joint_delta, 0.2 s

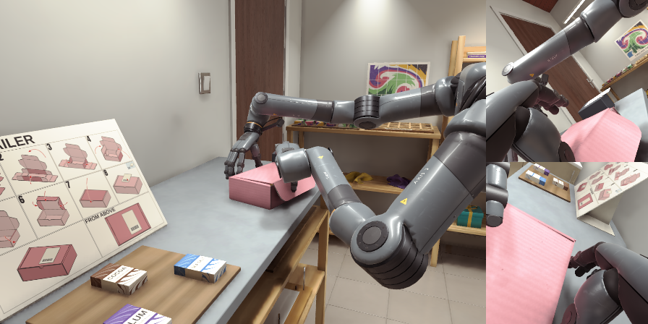R joints 67 29 -39 48 93 -79 -50, 694 -104 917, -14 7 -99, 28 96 3, 96, tips 16 -13 122, 29 107 123, 6 107 125, -18 107 121. L joints 25 36 -41 117 60 -24 -13, 540 -74 956, 30 -64 -71, -33 63 -71, 96, tips 22 19 120, 29 -106 124, 6 -107 125, -18 -107 121. Torso joints 632. Base. Camera 173 938 1240, 45 -86 -24, -89 -46 -1

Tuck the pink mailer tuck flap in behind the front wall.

R501498500498503496494500t501500500i500501500m500500500r500499500 L517507497493524511481498t488489503i501500500m500500500r500501500 B500500500
